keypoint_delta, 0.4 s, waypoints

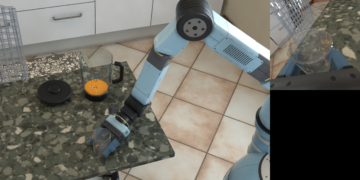R -66 1198 966, -64 42 -65, -71 0 70, 70. Camera 1971, 4 68 73, 100 -6 0

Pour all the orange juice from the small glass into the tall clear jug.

R499500500519500484484500516
